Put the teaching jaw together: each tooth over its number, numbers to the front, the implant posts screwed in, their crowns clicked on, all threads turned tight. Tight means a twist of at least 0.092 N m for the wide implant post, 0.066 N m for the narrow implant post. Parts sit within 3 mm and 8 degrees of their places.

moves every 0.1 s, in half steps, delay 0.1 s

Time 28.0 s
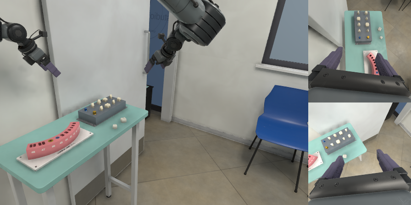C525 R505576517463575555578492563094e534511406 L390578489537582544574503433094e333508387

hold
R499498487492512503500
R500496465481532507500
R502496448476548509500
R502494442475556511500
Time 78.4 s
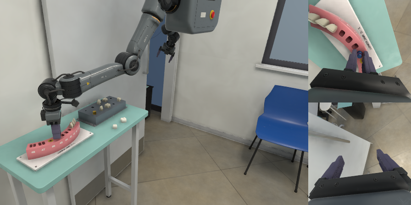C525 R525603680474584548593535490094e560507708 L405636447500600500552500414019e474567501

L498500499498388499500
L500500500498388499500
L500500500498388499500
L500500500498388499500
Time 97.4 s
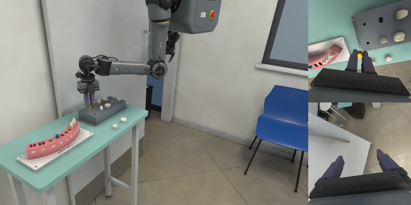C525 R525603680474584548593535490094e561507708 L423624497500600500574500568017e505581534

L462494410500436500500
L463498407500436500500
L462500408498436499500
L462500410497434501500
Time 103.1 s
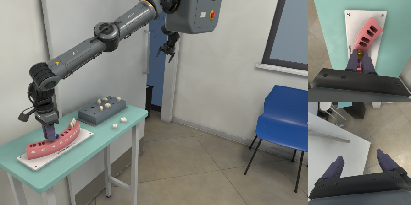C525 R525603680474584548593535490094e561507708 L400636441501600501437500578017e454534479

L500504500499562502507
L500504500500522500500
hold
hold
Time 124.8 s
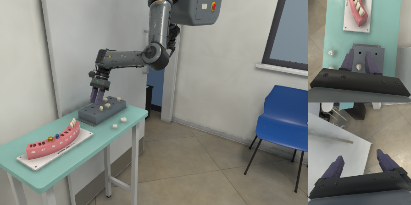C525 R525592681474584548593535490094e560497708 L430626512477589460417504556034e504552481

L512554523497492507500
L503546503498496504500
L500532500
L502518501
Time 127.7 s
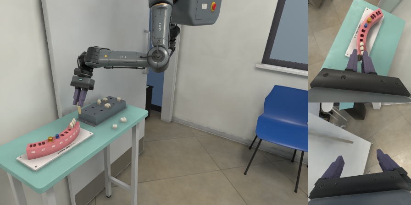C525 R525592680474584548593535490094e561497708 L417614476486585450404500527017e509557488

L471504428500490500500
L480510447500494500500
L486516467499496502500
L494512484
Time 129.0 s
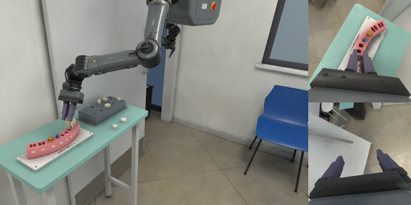C525 R525592680474584548593535490094e561497708 L411625461489585448402500520017e498549478

L500534500
L499532502
L499524502500500500500
L500518500
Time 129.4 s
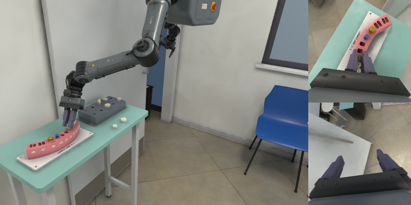C525 R525592680474584548593535490094e561497708 L411633460489585448402500520017e495548477

hold
L500504500
hold
hold
L500500500
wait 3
L500500500500500500510
L500500500500500500509
hold
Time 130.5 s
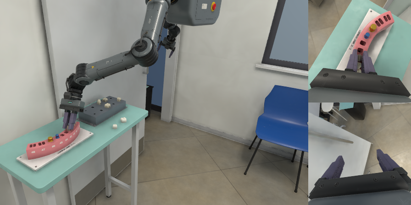C525 R525592680474584548593535490094e561497708 L411635461489585448402500520017e494548477

hold
hold
hold
L500492500500500500511
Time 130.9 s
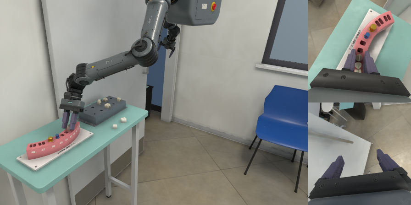C525 R525592680474584548593535490094e561497708 L411635461489585448402500520026e494548477

L500474500
L503460512
L509454539500506500500
L513460569500510500500
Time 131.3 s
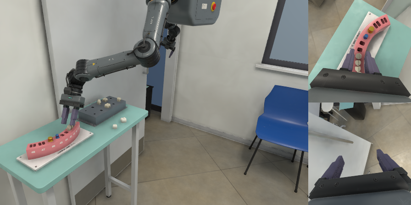C525 R525593680474584548593535490094e561497708 L412627464488585449403500522037e498549478

L517478589500510500500
L518492600500510500500
L520498606501512498500
L521500604501512498500
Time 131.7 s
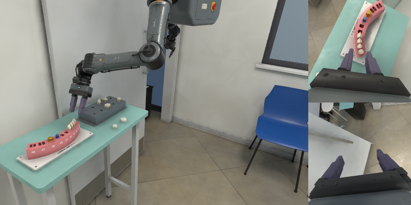C525 R525593680474584548593535490094e561497708 L415624483484585450404500529037e502552481

L519500603500510500500
L519500603500510500500
L519500603500512500500
L519502603500512500500
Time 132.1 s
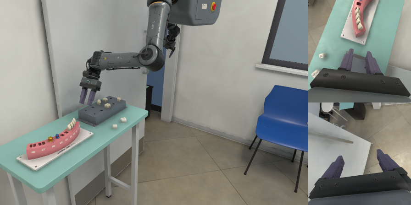C525 R525592680474584548593535490094e561497708 L420624509480585451408500539037e500556486

L519502603500510500500
L520508601500510500500
L520520597498512499500
L515536579498510499500
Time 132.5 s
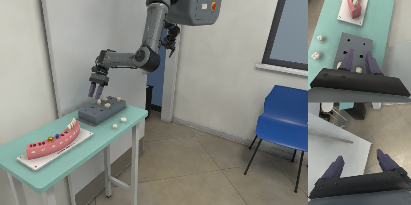C525 R525593680474584548593535490094e561497708 L425626531475584452411500546037e494559492

L508550550500508500500
L504554521
L502542505
L502526501
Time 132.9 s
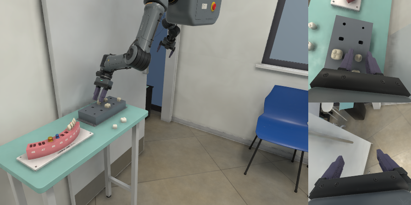C525 R525593680474584548593535490094e561497708 L426636538474584453413500549037e486558494

L500512500
hold
hold
hold
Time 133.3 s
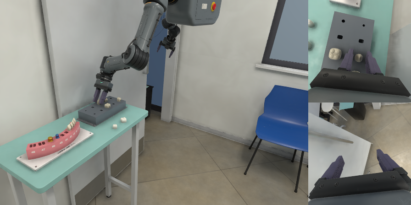C525 R525592680474584548593535490094e561497708 L426638538474584453413500549037e484558495

L503502499
L503502499500502500464
hold
L500500500
hold
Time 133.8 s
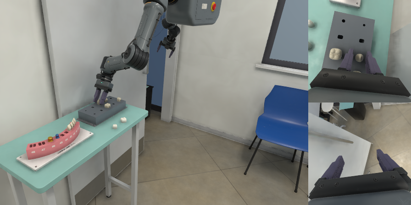C525 R525593680474584548593535490094e561497708 L426638538473584453413500550036e484558494

hold
hold
L500496500
L500480500
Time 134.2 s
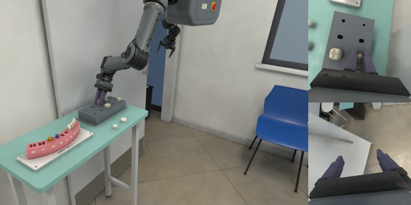C525 R525592680474584548593535490094e561497708 L426638538473584453413500550020e484558494

L500458500
L501432498500498500500
L500412491500496500500
L492414464498496499500
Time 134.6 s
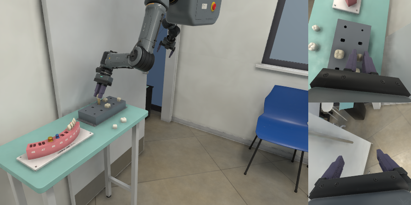C525 R525592680474584548593535490094e561497708 L426624537474585454413500549020e494561495

L487428432497494501500
L482454409497492501500
L479480396500492500500
L477494391500494500500
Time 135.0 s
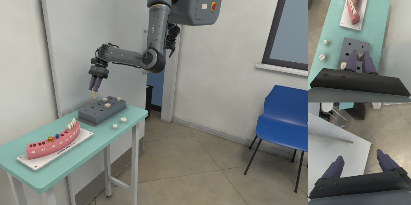C525 R525592680474584548593535490094e561497708 L423613522476585452411500545020e503561494

L477498391499494502500
L477498391499494502500
L477498391500494500500
L479500392500494500500
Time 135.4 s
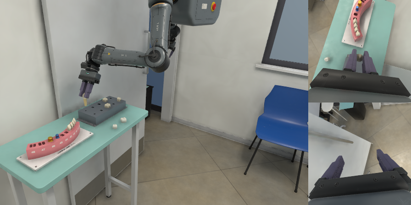C525 R525592680474584548593535490094e561497708 L418613497478585451409500541020e508557488

L476500393499492502500
L477498391497492501500
L478500393498494499500
L479502401500496500500
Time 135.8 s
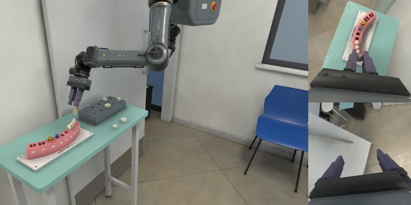C525 R525592680474584548593535490094e561497708 L412613470481584450406500535020e506553482

L480506412500494500500
L488514435
L493520462499498502500
L499514482
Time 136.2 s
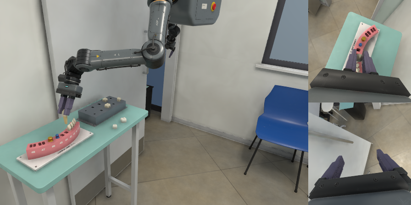C525 R525592680474584548593535490094e561497708 L409615456483584449405500532020e503550478

L500504496
hold
hold
L499518502
L499536502
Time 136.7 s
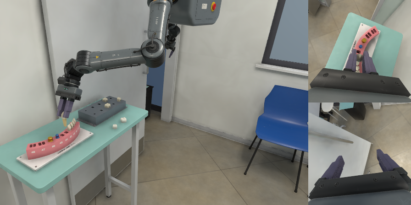C525 R525592680474584548593535490094e561497708 L409617455482584449405500532020e503548476

L500538500
L500534500
L500534500
L500538500
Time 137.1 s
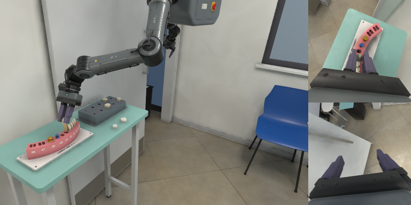C525 R525593680474584548593535490094e561497708 L409624455483584449405500532020e500546474

L499538502
L499534502
L502528501
L502520501
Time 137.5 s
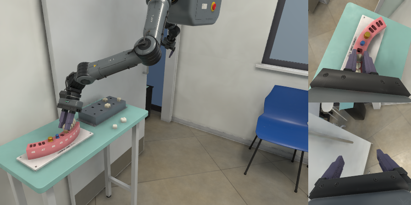C525 R525592680474584548593535490094e561497708 L409633455483584449405500532020e496545474

L500510500
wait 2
L500502500500500500510
L500502500500500500509
hold
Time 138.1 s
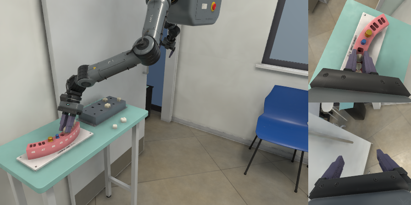C525 R525593680474584548593535490094e561497708 L409635455483584449405500532020e496545474

hold
hold
hold
L500486500500500500508
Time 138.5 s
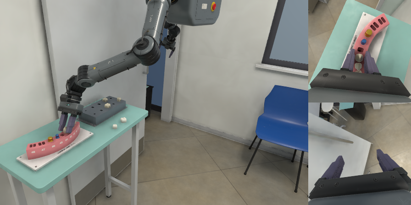C525 R525593680474584548593535490094e561497708 L409636455483584449405500532029e496546474

L500466500
L508454517
L521452547500502500500
L534464575501504498500
